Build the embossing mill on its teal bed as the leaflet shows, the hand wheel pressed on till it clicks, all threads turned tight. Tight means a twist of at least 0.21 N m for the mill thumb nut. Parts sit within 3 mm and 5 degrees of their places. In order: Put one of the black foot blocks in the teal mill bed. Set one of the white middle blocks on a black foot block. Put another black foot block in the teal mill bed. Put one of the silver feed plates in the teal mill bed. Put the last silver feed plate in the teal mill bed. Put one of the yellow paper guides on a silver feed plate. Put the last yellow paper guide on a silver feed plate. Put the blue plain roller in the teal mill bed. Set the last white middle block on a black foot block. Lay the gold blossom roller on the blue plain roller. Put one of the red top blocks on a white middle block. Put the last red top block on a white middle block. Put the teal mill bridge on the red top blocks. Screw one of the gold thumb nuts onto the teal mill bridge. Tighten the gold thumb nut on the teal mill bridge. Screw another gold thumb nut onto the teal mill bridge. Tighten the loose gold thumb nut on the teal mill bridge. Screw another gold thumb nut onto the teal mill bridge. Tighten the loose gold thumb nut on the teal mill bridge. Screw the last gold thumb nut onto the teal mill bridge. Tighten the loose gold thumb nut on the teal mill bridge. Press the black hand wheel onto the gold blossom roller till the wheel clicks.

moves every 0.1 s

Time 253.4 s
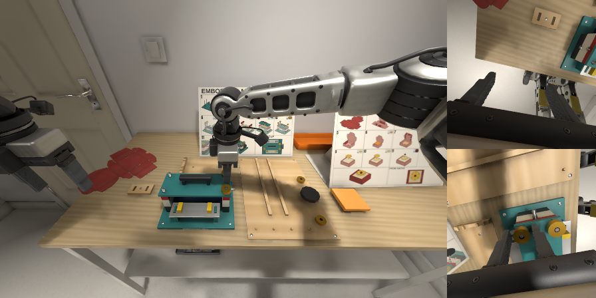C537 R505582329500600500502500400036e570512303 L418562302500600500600500500087e374527248 E500537

R500499500500471500500
R500499501500455500500
R500500501500449500500
R499501500500447500500
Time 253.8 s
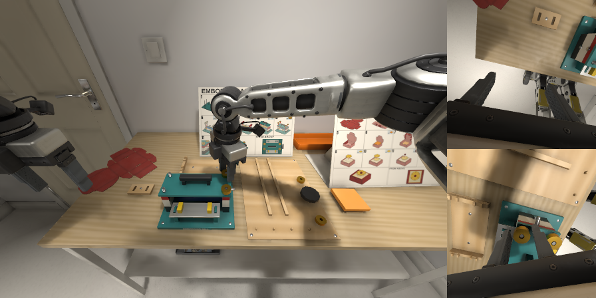C537 R505582329500600500555500417036e571515304 L418562302500600500600500500087e374527248 E500537

R500500500500447500500
R500500500501447500500
R500500500500447500500
R500500500500447500500e501502500
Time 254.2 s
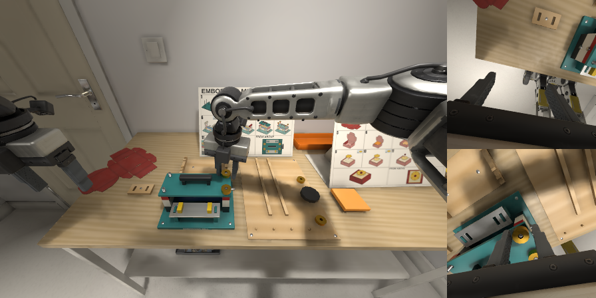C537 R505582329500600500598500480036e571518304 L418562302500600500600500500087e374527248 E500537

R500500500500448500500
R500500500500448500500
R500500500500447500500
R500500500500447500500
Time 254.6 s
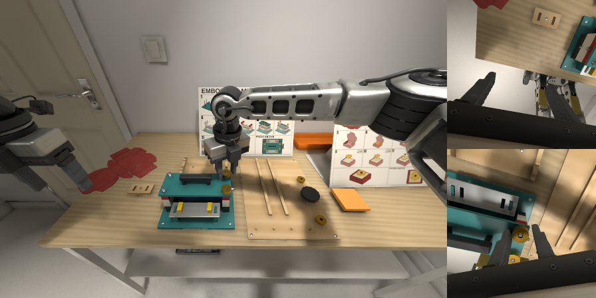C537 R505582329500600500583500555036e572519304 L418562302500600500600500500087e374527248 E500537

R500500500500447500500
R500500500500447500500
R500500500500447500500
R500500500500447500500
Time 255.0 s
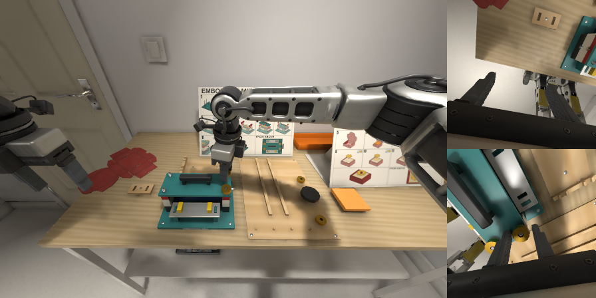C537 R505582329500600500520500598036e572521305 L418562302500600500600500500087e374526248 E500537

R500500500500447500500
R500500500500448500500e501501500
R500501500500448500500
R500500500500447500500
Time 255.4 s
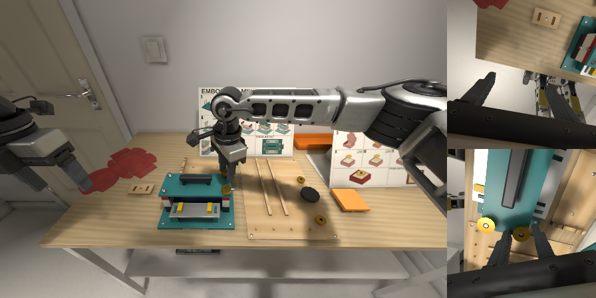C537 R505582329500600500445500583036e572523305 L418562302500600500600500500087e374527248 E500537

R500500500500447500500
R500500500500447500500
R500500500500447500500
R500500500500447500500
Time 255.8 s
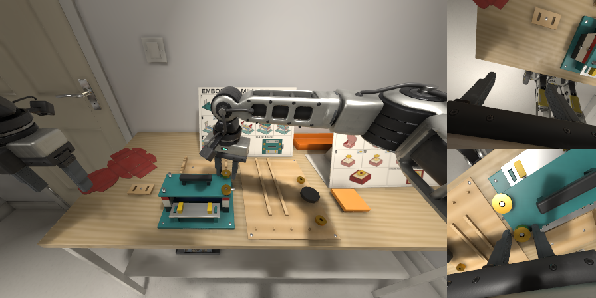C537 R505582329500600500402500520036e572524305 L418562302500600500600500500087e374527248 E500537

R500500500500447500500
R500500500500447500500
R500500500500448500500
R500500500500456500500e499498500
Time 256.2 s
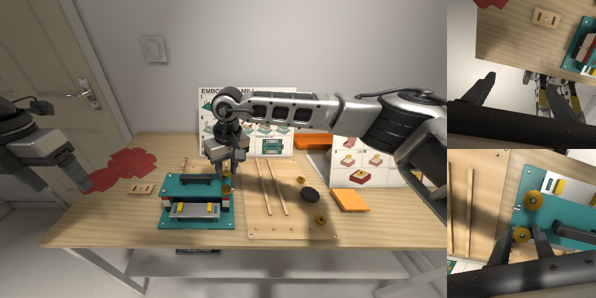C537 R505582329500600500417500445036e573526305 L418562302500600500600500500087e374527248 E500537

R500500500500475500500
hold
hold
R500500500500501500464
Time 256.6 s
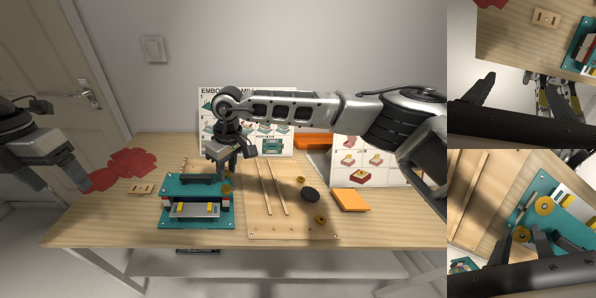C537 R505582329500600500431500428036e572525305 L418562302500600500600500500087e374526248 E500537

hold
hold
hold
R501500501501501500500
R501500501501517500500
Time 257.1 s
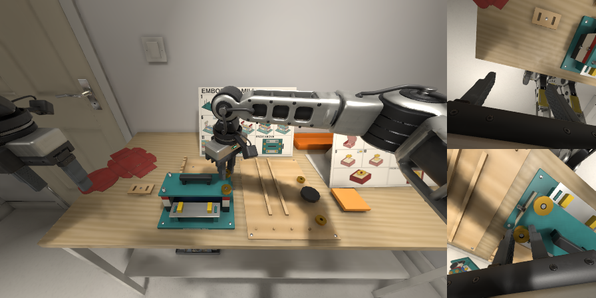C537 R504582329499600500428499430025e573525305 L418562302500600500600500500087e374526248 E500537

R501500501500539499500
R501500501500551499500
R501500501500553500500
R501500501500554500500
